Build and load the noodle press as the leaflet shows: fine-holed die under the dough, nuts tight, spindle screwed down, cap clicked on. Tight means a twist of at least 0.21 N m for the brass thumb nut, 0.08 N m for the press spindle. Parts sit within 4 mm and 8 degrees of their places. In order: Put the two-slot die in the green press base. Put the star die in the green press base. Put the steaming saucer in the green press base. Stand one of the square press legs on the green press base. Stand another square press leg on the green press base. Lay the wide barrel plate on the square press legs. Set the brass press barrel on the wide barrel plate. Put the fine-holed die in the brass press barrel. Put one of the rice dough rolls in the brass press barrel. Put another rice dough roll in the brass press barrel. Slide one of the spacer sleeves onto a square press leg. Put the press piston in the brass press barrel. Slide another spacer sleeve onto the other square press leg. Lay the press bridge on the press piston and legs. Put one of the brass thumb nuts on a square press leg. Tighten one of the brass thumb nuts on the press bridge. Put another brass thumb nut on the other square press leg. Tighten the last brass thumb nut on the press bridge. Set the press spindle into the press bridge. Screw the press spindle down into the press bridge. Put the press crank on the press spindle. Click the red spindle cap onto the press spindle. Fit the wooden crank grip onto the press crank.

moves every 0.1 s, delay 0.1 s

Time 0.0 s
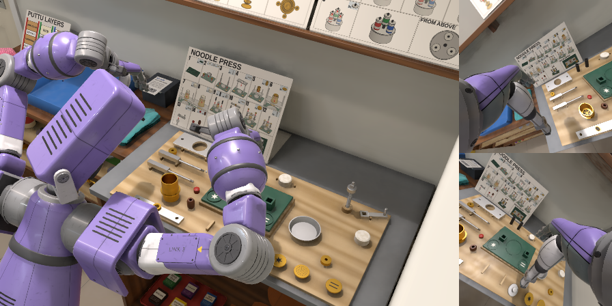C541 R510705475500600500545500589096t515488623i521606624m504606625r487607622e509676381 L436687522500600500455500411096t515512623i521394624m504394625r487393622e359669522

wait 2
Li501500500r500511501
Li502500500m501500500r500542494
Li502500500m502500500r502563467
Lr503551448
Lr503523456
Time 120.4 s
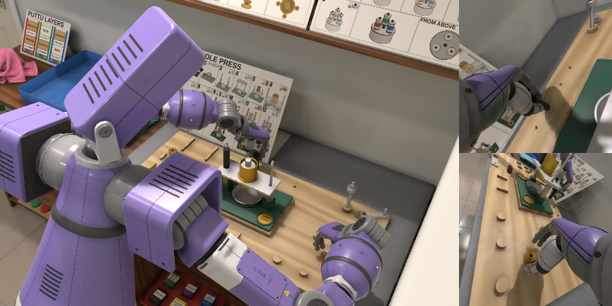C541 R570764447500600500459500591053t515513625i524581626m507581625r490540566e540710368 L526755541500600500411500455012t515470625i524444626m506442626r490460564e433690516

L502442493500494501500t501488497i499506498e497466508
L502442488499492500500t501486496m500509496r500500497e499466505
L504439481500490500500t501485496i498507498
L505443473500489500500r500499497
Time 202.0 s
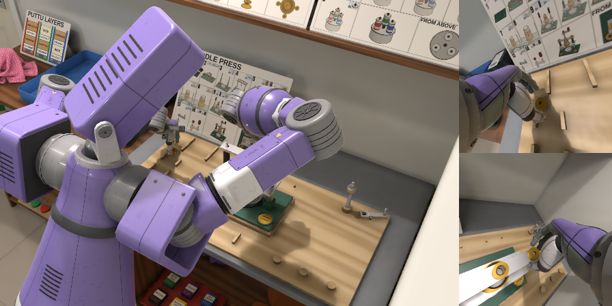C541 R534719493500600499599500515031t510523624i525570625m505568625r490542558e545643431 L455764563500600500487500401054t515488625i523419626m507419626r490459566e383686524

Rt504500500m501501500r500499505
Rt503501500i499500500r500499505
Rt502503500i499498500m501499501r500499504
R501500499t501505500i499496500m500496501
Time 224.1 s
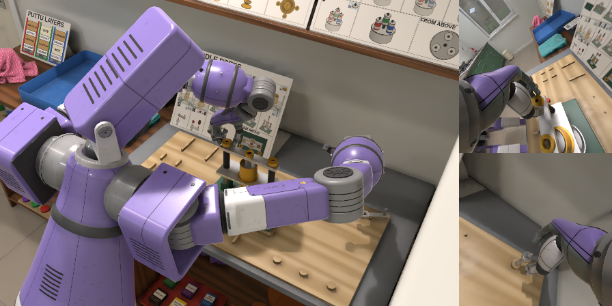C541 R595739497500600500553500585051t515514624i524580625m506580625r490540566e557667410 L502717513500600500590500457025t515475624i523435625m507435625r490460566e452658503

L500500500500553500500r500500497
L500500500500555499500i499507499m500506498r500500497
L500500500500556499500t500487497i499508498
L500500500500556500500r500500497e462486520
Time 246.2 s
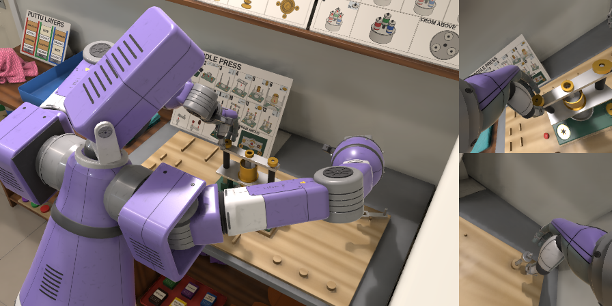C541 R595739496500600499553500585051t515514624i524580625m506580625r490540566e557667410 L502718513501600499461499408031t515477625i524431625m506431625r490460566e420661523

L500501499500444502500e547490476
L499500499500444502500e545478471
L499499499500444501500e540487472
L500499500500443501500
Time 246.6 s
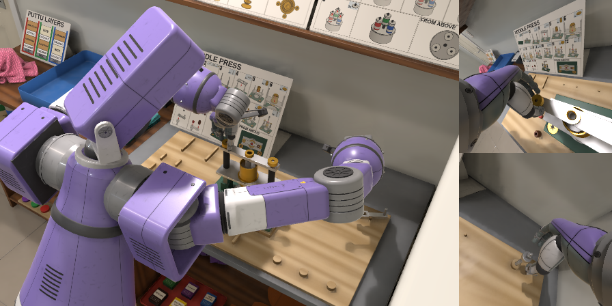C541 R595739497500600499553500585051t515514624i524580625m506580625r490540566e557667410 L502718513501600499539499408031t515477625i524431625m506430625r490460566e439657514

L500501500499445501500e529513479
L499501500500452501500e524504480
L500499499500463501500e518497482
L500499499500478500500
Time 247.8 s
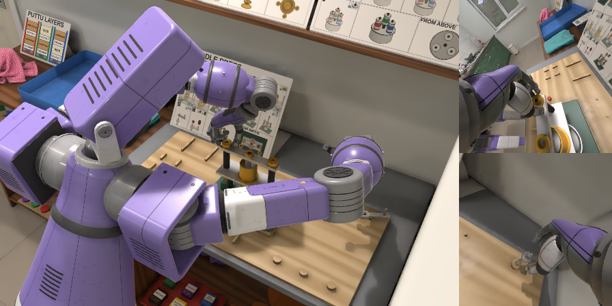C541 R595739496500600500553500585051t515514624i524580625m506580625r490540566e557666410 L502718513500600500596499471027t515475625i524433625m506433625r490460566e454659502

Li499505500m500505500
L499500500500506500500t500493498i499502499m500502499
L500500500500515500500t501486497i499503499m500503498r500499498e494499506
L500500500500529500500t501480495i499505498m500505497r500500497e489501512
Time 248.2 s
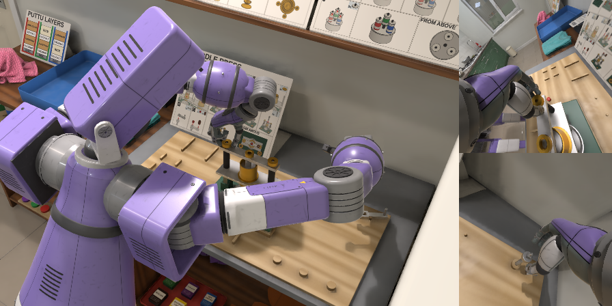C541 R595739497500600500553500585051t515514624i524580625m506580625r490540566e557667410 L501718513500600500594500465024t516475624i524435625m506435625r490460566e453659502

L500500500500544500500i499506498r500500497e479501519
L500500500500552499500m500506498r500500497
L500500500500555499500t500484496i499507498m500507498r500500497
L500500500500555500500r500500497
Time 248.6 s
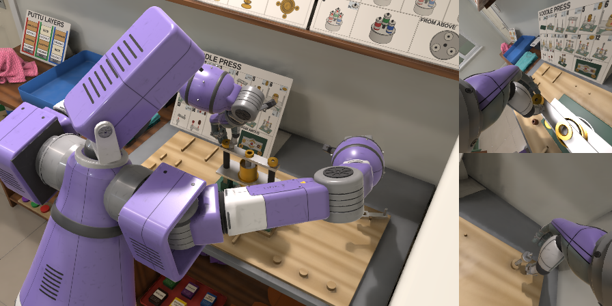C541 R595739496500600500553500585051t515514624i524580625m506580625r490540566e557666410 L502718513501600500554499416022t516472624i524435625m506435625r490460562e446658509

L500500500500555500500e462486520
L500500500500555500500r500499497
L500500500500555500500e455494519
L500500500500555499500
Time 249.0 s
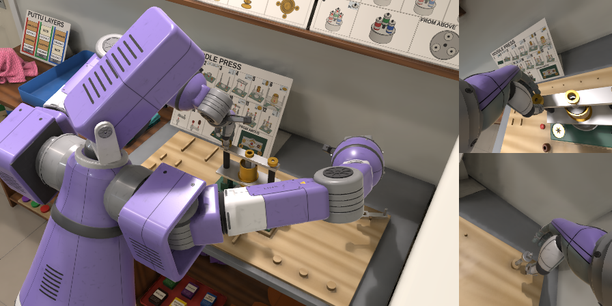C541 R594739496500600499553500585051t515514624i524580625m506580625r490540566e557667410 L502718513500600500477500403022t516472624i524435625m506435625r490459558e431653517

L500500500500556499500t499484495r500499498e453503515
L500500500499555500500
L500500500499551500500
L500500500499547499500e475507505
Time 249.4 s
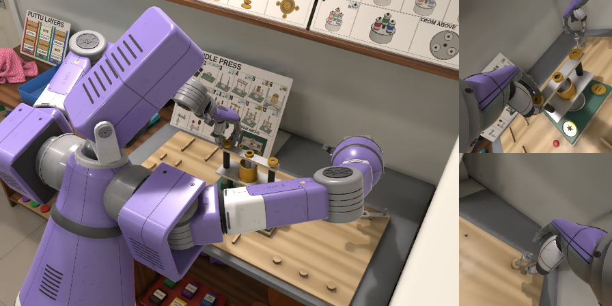C541 R594739497500600499553500585051t515514624i524580625m506580625r490540566e557667410 L502718513499600500415499448022t516472624i524435625m506434625r490458556e412654524

L500500500499544499500
L500500500500541499500
L501500501500540499500
L501500500500542500500e506539504
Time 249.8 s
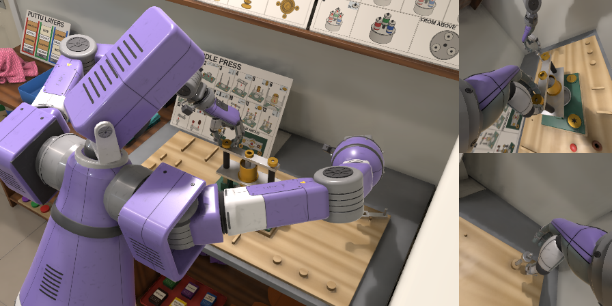C541 R595739497500600500553500585051t515514624i524580625m506580625r490540566e557667410 L502718513500600500400500507022t515472624i524435625m506434625r490458556e405658526

L500500500500541500500e514543501
L500500500500537500500
L500500499500532500500
L500500499500519500500
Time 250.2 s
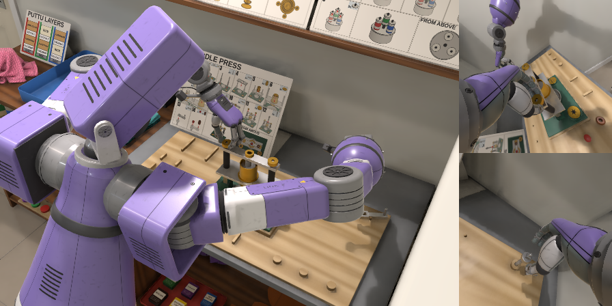C541 R595739497500600500553500585051t515514624i524580625m506580625r490540566e557666410 L502718513500600500419501558022t515472624i524435625m506435625r490458556e409672526

hold
hold
hold
Lt500492498i500503499m500504498
L500500499500498500500t501500500i500501500m500501500
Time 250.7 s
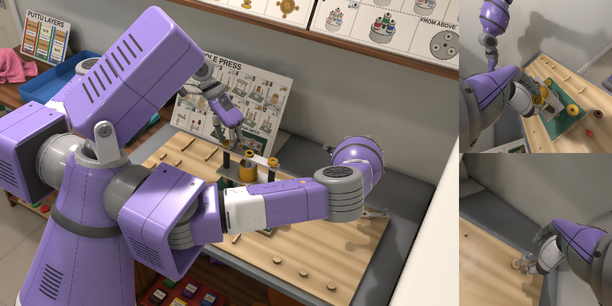C541 R595739497500600500553500585051t515514624i524580625m506580625r490540566e557666410 L502718513501600499426501567022t515472624i524435625m506435625r490458556e413674525

L500500500500491500500t500501500i500499500m500499500
L500500500500482500500t500501500i500498500m500498500
L500500500500470500500t500501500i500497500m500497500e482486503
L500500500500461500500t500501500i500497500m500497500
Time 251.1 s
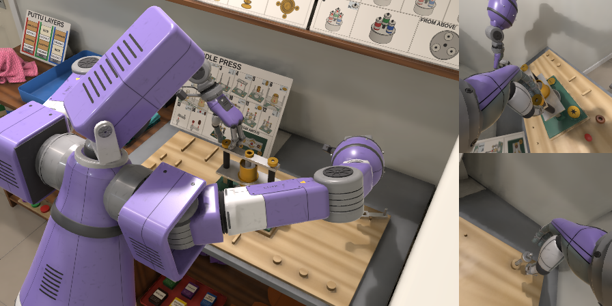C541 R595739497500600500553500585051t515514624i524580625m506580625r490540566e557666410 L502718513500600500415501552027t515475624i524433625m506433625r490458556e410673526

L500499500500458500500t500501500i500499500m500498500
L500500499500457500500i500499500r500501503
L500500500499457500500r500501505e501488499
L500500500499453500500r500501508
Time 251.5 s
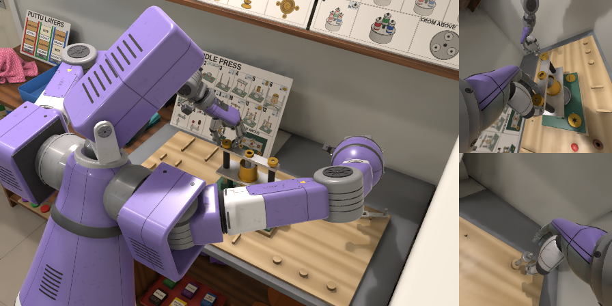C541 R595739496500600500553500585051t515514624i524580625m506580625r490540566e557666410 L502718513500600500400500494030t515476624i524431625m506431625r490459557e404664526

L501500500500451500500
L502499500500447500500r500501505
L501499501500446500500e539495492
L501500501500445500500
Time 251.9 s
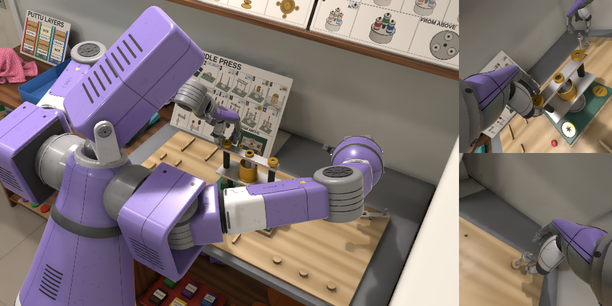C541 R595739496500600499553500585051t515514624i524580625m506580625r490540566e557666410 L502718513500600499428499431030t515476624i524431625m506431625r490460565e412662525

L500500501501443501500e550497484
L500500499500443501500
L500500499500445502500e547491476
L500501499500445502500e546478470
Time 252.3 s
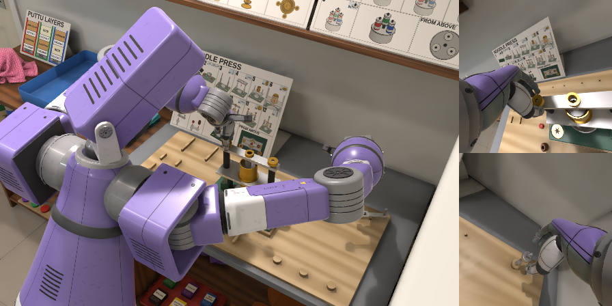C541 R595739496500600499553500585051t515514624i524580625m506580625r490540566e557667410 L502718513502600499500499400030t515476624i524431625m506431625r490460566e430661519

L500499500500444501500e539486472
L500500500500443501500
L499500500499445501500e529512479
L499501500500453501500e523503480
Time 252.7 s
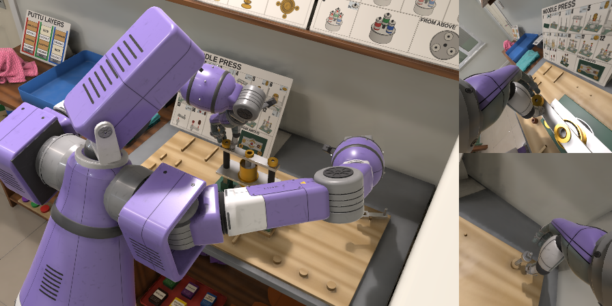C541 R595739496500600499553500585051t515514624i524580625m506580625r490540566e557666410 L502718513501600500572499431030t515476624i524431625m506431625r490460566e446658508

L499500499500463500500i500499500e517497484
L500499499500479500500
L500499500500491500500
hold
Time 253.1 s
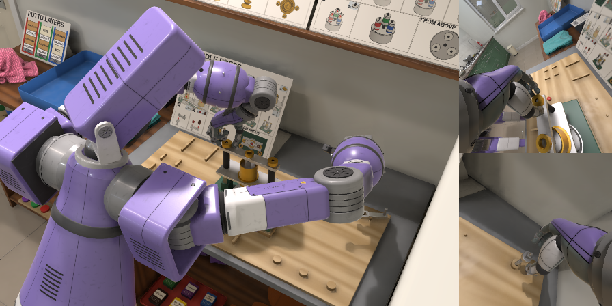C541 R595739496500600500553500585051t515514624i524580625m506580625r490540566e557666410 L502718513500600500596500470031t515476624i524430625m506431625r490460566e453659502

hold
Lt500498500m500502500
L500500500500500500500t500495500i500504500m500505500
Lt500495500m500505500
L500500501500502500500t500500499i500504500m500505500
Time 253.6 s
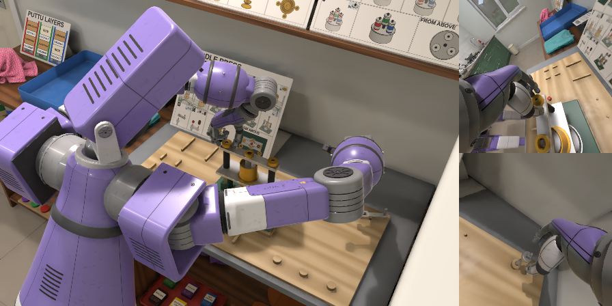C541 R595739496500600500553500585051t515514624i524580625m506580625r490540566e557667410 L502718513500600500596500471028t515475625i524431625m506433626r490460566e454659502

L500500501500509500500t500501499i500504500m500501499
L500500501500518500500i500504500m500500499e493499507
L500500500500526500500i500505500e489501511
L500500499500531500500i499500500e485503514
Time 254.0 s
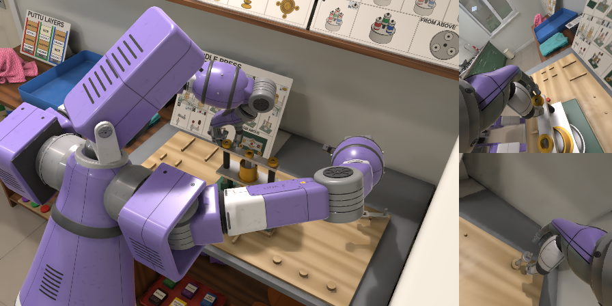C541 R595739496500600500553500585051t515514624i524580625m506580625r490540566e557667410 L502718513500600500591500459026t515476624i524436625m506434625r490460566e452659503

L500500499500533499500t500494499i499502499m500503499r500500499
L501500500500534500500t501488498i499505498m500506498r500500497
L501500500500534500500t501485497i499509498m500507498
L500500500500533500500i499508498r500500497
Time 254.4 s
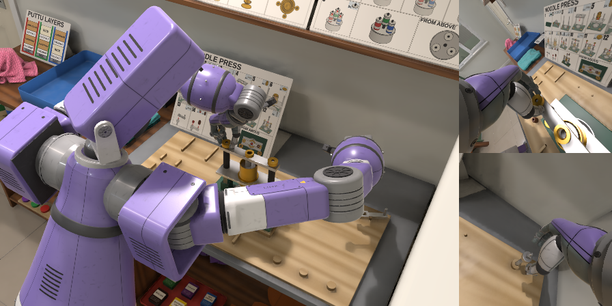C541 R595739497500600500553500585051t515514624i524580625m506580625r490540566e557666410 L502718513500600500563500422023t516474624i524436625m506436625r490460565e446658509

L500500500500533499500t500486497i498509498m499508498r500500497
L500500500500533500500
L500500500500533500500r500500497e477492512
L500500499500534500500t500488497i499507498m500505498r500499497
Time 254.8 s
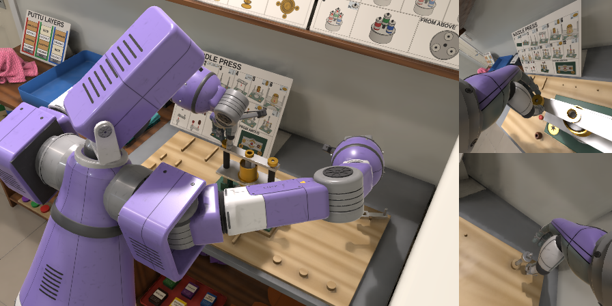C541 R595739497500600500553500585051t515514624i524580625m506580625r490540566e557666410 L502718513500600500520500402022t516474624i523437626m506437625r490460561e438655514

L500500499500534500500t500486496i499508497m501506497
L500500500500534500500t499488497i499507498m501505498r500499498e471496512
L500500500500534499500t499487496i499508497m500506497r500499498
L500500500499534499500t499486496m500507497
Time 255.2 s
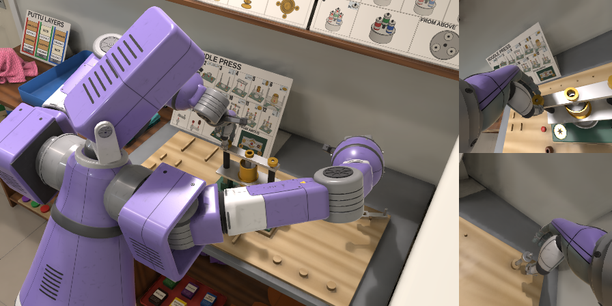C541 R595739497500600500553500585051t515514624i524580625m506580625r490540566e557666410 L502718513500600500471500404022t516474624i523437625m506436625r490459558e427653519

L500500500499533500500r500499499e470502510
L500500500500533500500m500507498r500498499
L500500499500534500500
L499500500500534499500e474505506
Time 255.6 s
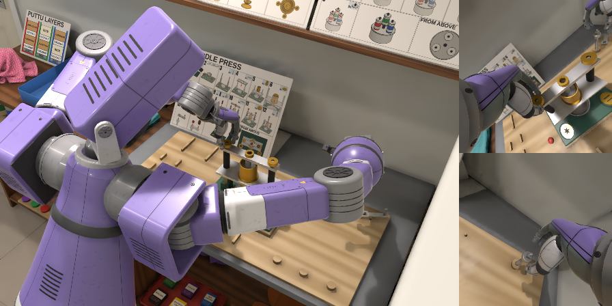C541 R595740497500600499553500585051t515514624i524580625m506580625r490540566e557667410 L502718513500600500430500429022t515473624i524437625m506436625r490457556e415654523

L499500500500534499500t499491498i499506499m500505498
L499500500500533500500
L500500500500533500500t497489497i499508498m500506498
L500500499500534500500t497487496i499509497
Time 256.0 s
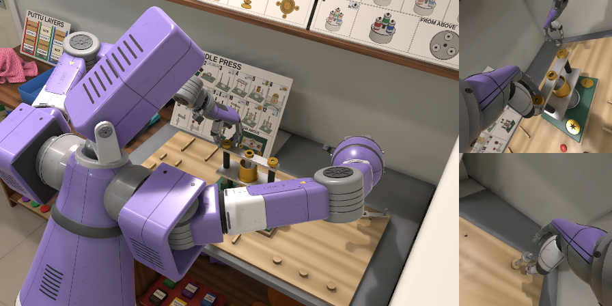C541 R595739497500600500553500585051t515514624i524580625m506580625r490540566e557667410 L502718513500600500405500470022t517473624i524436626m506436625r490456555e407656525

L499500499500534500500t496486496
L499500500500534500500i499509497
L500500500500534500500t495487496
L500500499500535500500
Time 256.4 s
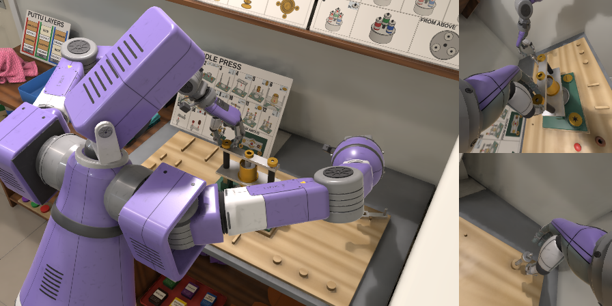C541 R595739497500600499553500585051t515514624i524580625m506580625r490540566e557667410 L502718513500600500402500517022t518473624i524435626m506437625r490456555e405661526

L499500500500535500500t493487497m500508497e517517499
L499500501500533500500
L499500500500522500500t495488497i499507498m500506497
Lt495486496i499509497
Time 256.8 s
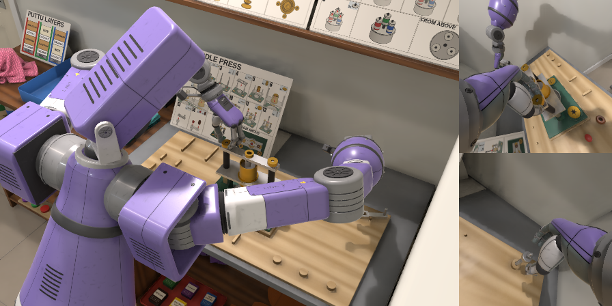C541 R595739497500600499553500585051t515514624i524580625m506580625r490540566e557667410 L502718513500600499420501561022t516474624i524436625m506437625r490456555e411669526

L498500499t500487496i498510497
hold
L499500500500500500500
hold
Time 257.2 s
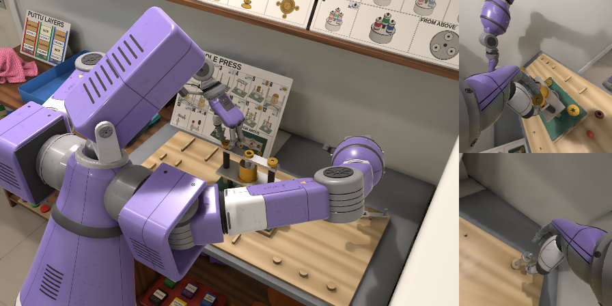C541 R595739497500600500553500585051t515514624i524580625m506580625r490540566e557667410 L502718513501600499425501567021t512472624i524435625m505438624r490456555e413670526

hold
hold
L500500500500500500500t502488497
hold
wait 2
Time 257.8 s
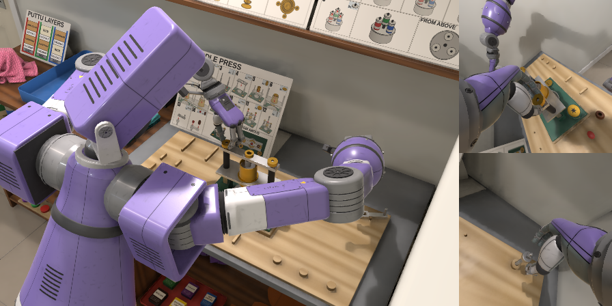C541 R595739497500600499553500585051t515514624i524580625m506580625r490540566e557667410 L502718513501600498425502566021t513473624i524435625m505438624r490456555e413670525

L500500500500500500500
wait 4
L499500499501501500500t501493498i499506498m500502499
L498500498501500501500t500499500i500501500m500501500
L498500498501492501500t500501500i500499500m500499500
L498500499501482500500t500501500i500498500m500498500
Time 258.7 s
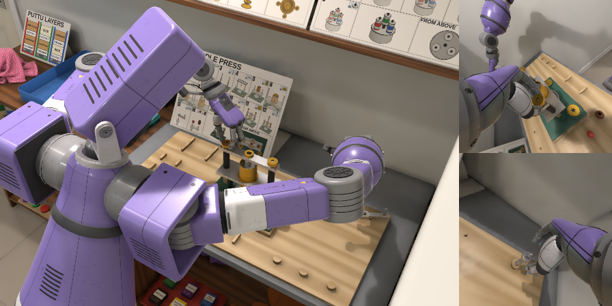C541 R595740497500600499553500585051t515514624i524580625m506580625r490540566e557667410 L502718513500600499424501565023t513474624i524434625m505437625r490456555e413670525

L498500499500473500500t500502500i500498500m500497500
L499500500500466500500i500498500e483479501
L500500500500462500500
L500499500500463500500t501500500i500499500
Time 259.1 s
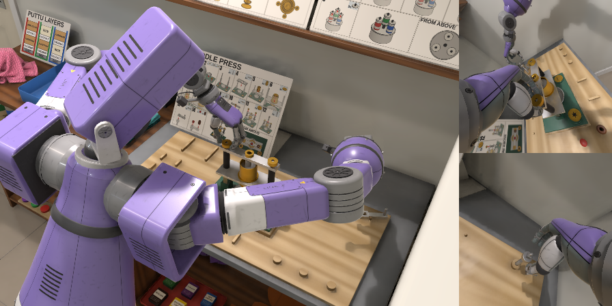C541 R594739497500600500553500585051t515514624i524580625m506580625r490540566e557667410 L502719513500600500404500530028t513476624i524432625m505434625r490456555e407665526

L500499499499466499500m500500499
L500500500500471499500e503481496
L500500500500483500500t500499500
L501499500500493500500
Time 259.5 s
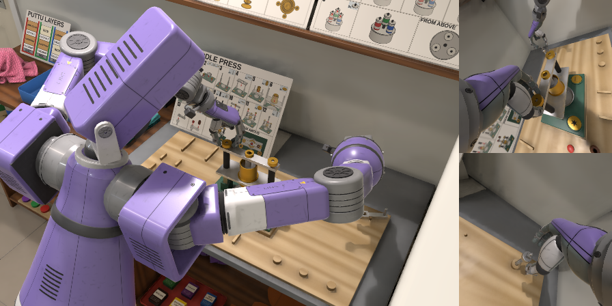C541 R595739496500600500553500585051t515514624i524580625m506580625r490540566e557667410 L502718513500600500401500485028t514476624i524432625m505434624r490456555e405655525

hold
L500500500
Lt502498501i500503500m501500502r500503511
Lt502496501i500505500m501502502
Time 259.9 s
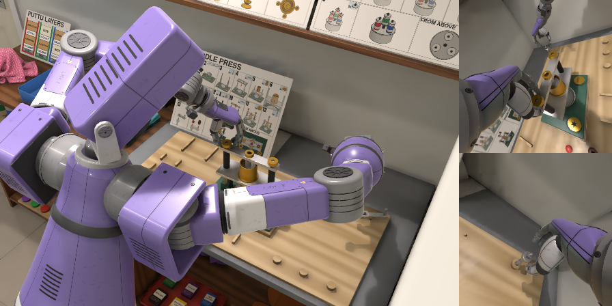C541 R595739497500600499553500585051t515514624i524580625m506580625r490540566e557667410 L502718513500600500402500482028t513475624i524432625m505434624r490457556e406654525

L500500500500501500500t501495500i500505500m501503501
L500500499t501500500i500506500m500506500
Lt501492498i499503499m500504498
L500501499500507500500t502481494i498507497m500508496r500500497
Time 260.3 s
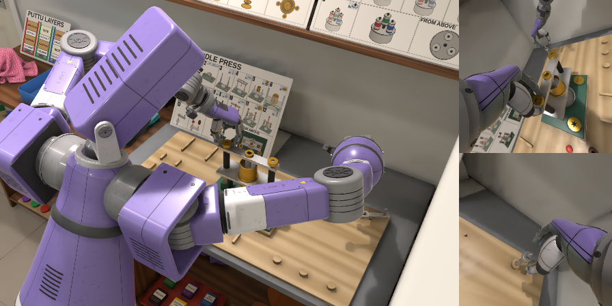C541 R595739497500600500553500585051t515514624i524580625m506580625r490540566e557666410 L502718513501600500401501483024t515475625i524436626m506435626r490459566e406654525

L499501499500515500500t503471490i498511496m499512494
L499500500500519500500t503470489i498513495m499513494r500500497
L500500499500519500500r500500497
L500500499500519500500t500472490i498515495r500500497
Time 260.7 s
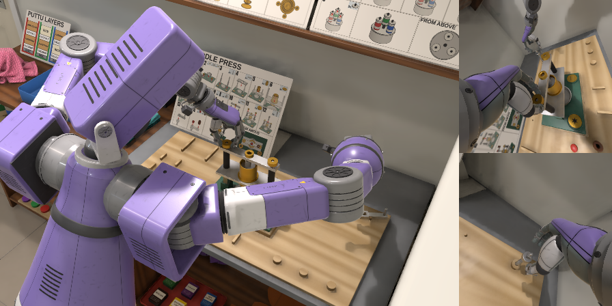C541 R595739497500600499553500585051t515514624i524580625m506580625r490540566e557667410 L502718513500600500400500503021t518472624i524435625m505436625r490459563e405656525

L500500499500520500500t498472490r500500497
L500500499500520500500t496472490r500500497
L500500498500519500500
L500500498500515500500t493473490m501511496r500499497e506507500
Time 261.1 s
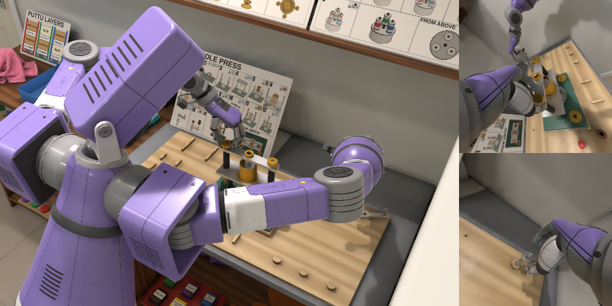C541 R595739497500600499553500585051t515514624i524580625m506580625r490540566e557666410 L502718513500600500405500530020t521471624i524435625m505437624r490459559e405662526

L500500499500510500500
L500500501500507500500t493476491i498510496m501512495
L500500501500507500500t493473489i498511496m500514494r500499499
L500500501500507500500t492473489
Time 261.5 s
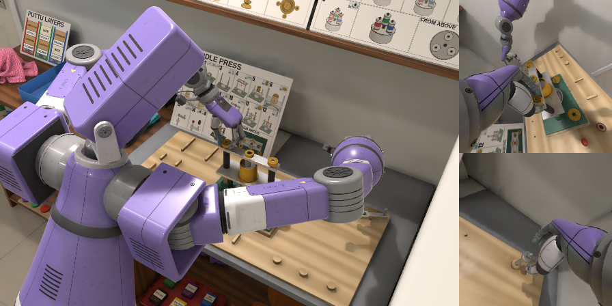C541 R595739496500600500553500585051t515514624i524580625m506580625r490540566e557666410 L502718512501600500410501543019t520471624i524438625m506436625r490458557e407664526

L500500500500507500500r500499499
Lt491474490m501514494
hold
Lt490474490
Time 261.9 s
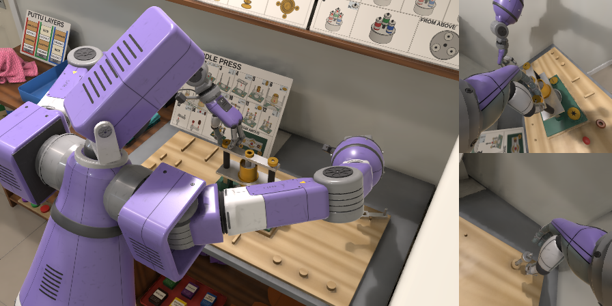C541 R595739497500600500553500585051t515514624i524580625m506580625r490540566e557666410 L502718512501600500413501549019t520471624i524438625m505435625r490457556e408666526

hold
R500501500t500504500i500497500m500498500 Lt496481494i499508498m500511496
R500505501t500506500i500495500m500495500 Lt497493498i500503499m500504499
R500509502i500495500 L500500501500502500500t500501500i500499500m500499500
R500515501t500504500i500495500m500495500 Lt499501500i500499500
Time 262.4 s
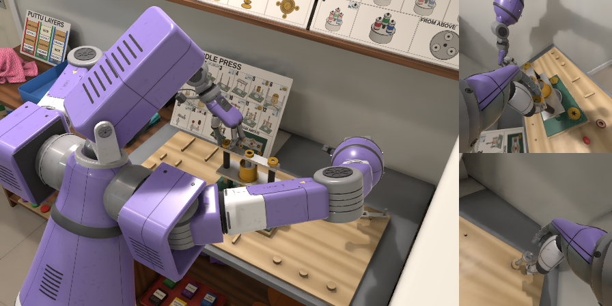C541 R595741497500600500553500585044t515518624i524576625m506577625r490540566e557667410 L502718512501600500413501549020t521471624i524437625m505435626r490457556e408666526

R500519501t500503500i500495500m500496500 L500499500500500500500t499502500i499498500m500498500
R500517500t500503500i500495500m500496500 L500493500t498502500i500498500m500498500
R499512500t500503500i500495500m500496500 L498485501500499500500t498505500i500494500m500495500r500501502
R500506500501500500500t500503500i500495500m500496500 L492479501500494500500t496511499i500490500m500491499r500501505
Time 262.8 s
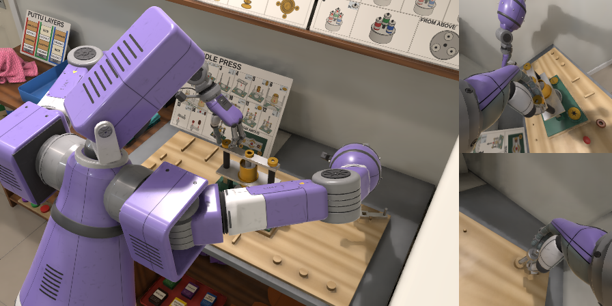C541 R594747497500600499553500585035t515521624i524570625m506572625r490540566e556670412 L502716513501600500413501549026t520474624i524434625m505432626r490457556e408666526

R500503500t500503500i500495500m500496500 L483481502500487501500t496509500i500491500r500501505
Rt500503500i500495500m500496500 L473492504500476501500t496505500m501495500r500501506e464478499
Rt500503500i500495500m500496500 L466506504500468500500r500501505e457479497
Rt500504500i500495500m500496500 L467515504500463500500r500501504
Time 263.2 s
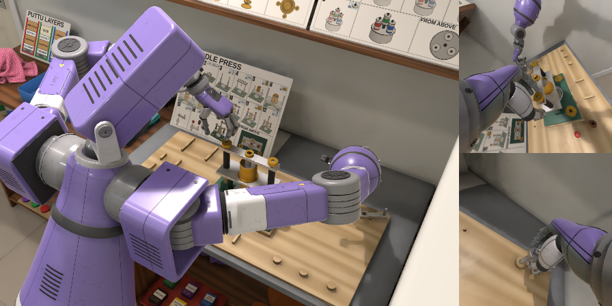C541 R594749497500600500552500585026t515525624i524564625m506567625r490540566e556671412 L493711514500600500404500526044t516483624i524424625m506424625r490459562e399659526

Ri500495500m500496500 L471520503499461500500r500501503
Rt500499500i499500500m500495500 L477525502499460500500
R500499500t500505499i499497499m500499499 L481531502499460500500r500500501
R500493500t501511497i499495498m500497498r500500497 L486538502500461500500
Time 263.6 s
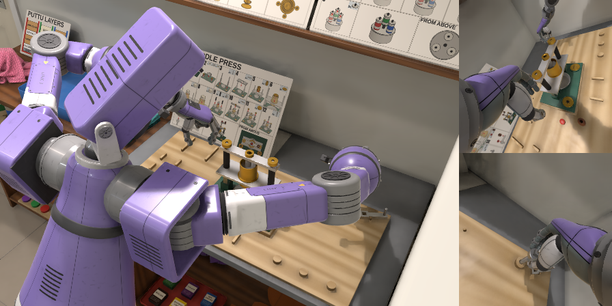C541 R594748497500600500553500585023t515524625i524562626m506563626r490540566e557671412 L482721515500600500404500472045t515483624i524424625m506423625r490460566e387655525

R500483500t501512497m500498498 L490545501500463500500
R498468500500496500500r500500497e501485493 L495552500500475500500e520533505
R494456501500492500500i499494498m500495498r500500497 L498558500501488500500e517536503
R484449502500486500500t501511498 L500560500e514537501
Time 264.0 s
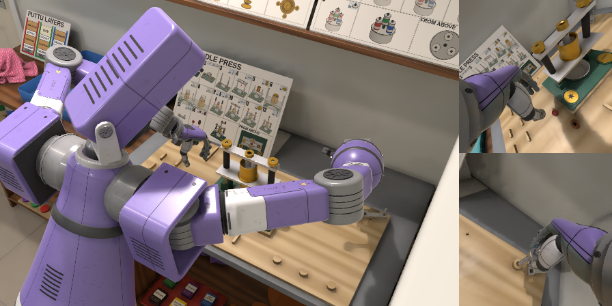C541 R594739497500600500550500587021t515527624i524562625m506564625r490541563e557668410 L478740516500600499425500434044t515483624i524424625m506423625r490460566e391666527

R474449502499479501500t501513497i499493498m500494498r500500497 L500559500e511537499
R465450503500473501500t501514497i499492498m500494498r500500497 L500545500500500500500e507529498
R458455503500470501500 L500531500e505520498
R454461502500468500500m500493498r500501497 L499516500
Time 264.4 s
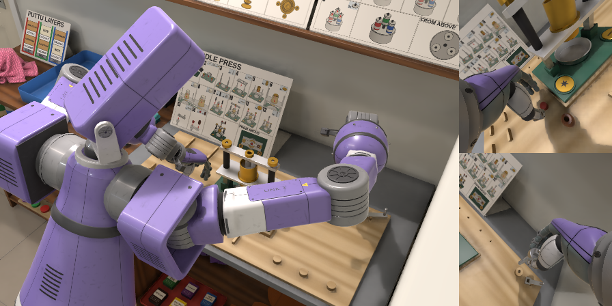C541 R582719498500600500520500598020t515527624i524561626m506564625r490541559e557661404 L478761516500600500426500433044t515483624i524424625m506423625r490460566e396680526

R452464503500465500500
R449468504500464501500
R446470505499463501500r500501499
R445473504499464501500e496490518
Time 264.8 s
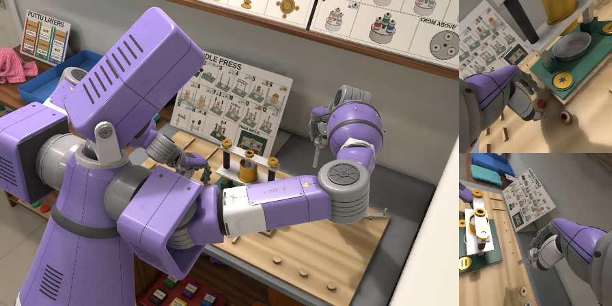C541 R562704499500600501472500596020t515527624i525561626m507564625r490542557e557659404 L478763516500600500426500433044t515483624i524424625m506423625r490460566e396682526

R443475504500464501500
R443479504500468501500 L500500500
R442482505500470500500
R443486505499474500500e492492525
